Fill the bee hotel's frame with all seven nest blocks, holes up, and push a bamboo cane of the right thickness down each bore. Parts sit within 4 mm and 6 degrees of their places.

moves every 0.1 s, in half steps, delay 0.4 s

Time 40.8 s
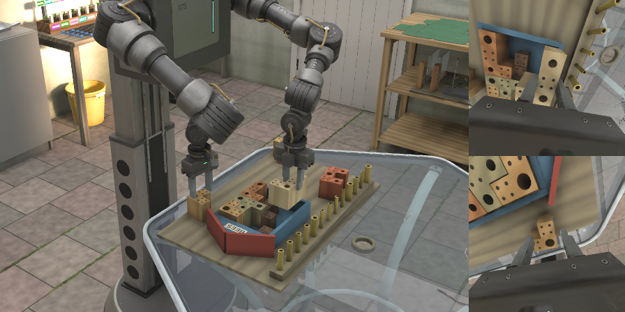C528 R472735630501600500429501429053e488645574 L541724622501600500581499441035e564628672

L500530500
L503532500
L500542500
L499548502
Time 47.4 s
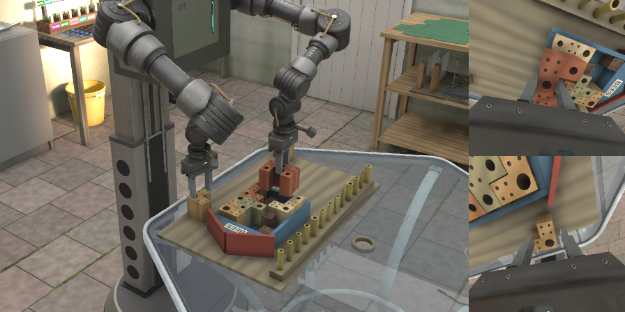C528 R472735630501600500429501429053e488646574 L534721642501600500445500416035e572620679

hold
hold
hold
R500504500 L503500500
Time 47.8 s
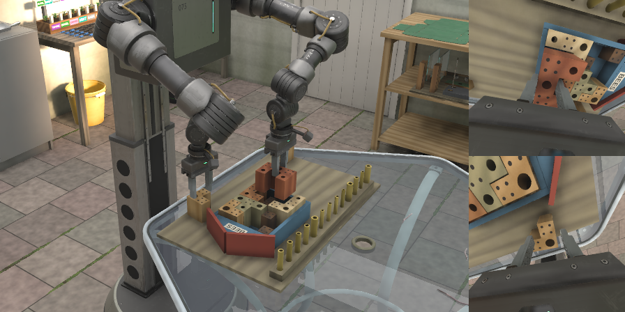C528 R473735630501600500429501429053e488646574 L533722641500600500441500419035e570620677

R500508500 L503504500
R500510500 L501508498
R500512500 L498512499499502502500
R499514502 L500516500
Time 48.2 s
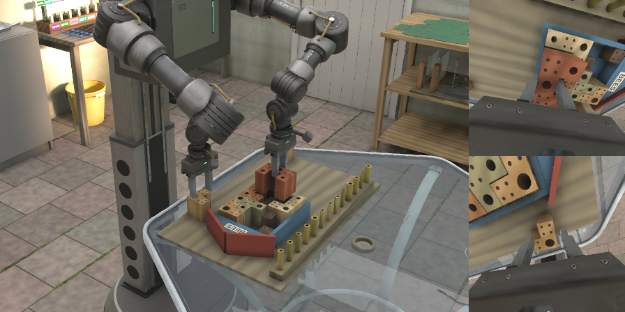C528 R473735630501600500429501429053e488646574 L533723641500600500441500419035e570621677

R499516502 L499520502
R500516500 L500522500
R500516500 L500526500
R498516499 L500530500
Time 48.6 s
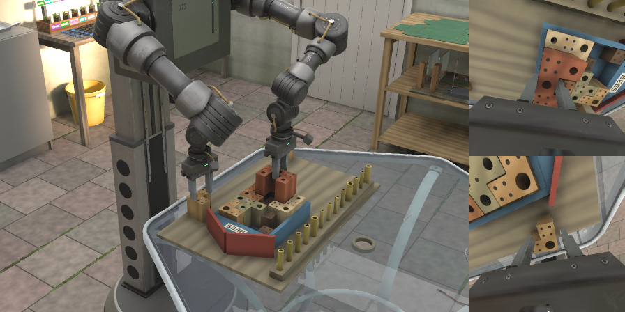C528 R473737630501600500429501429053e487647574 L533725641500600500440499420035e570622677

R500516500 L499534502
R500514500 L500540500
R500512500 L500544500
R500510500 L500540500
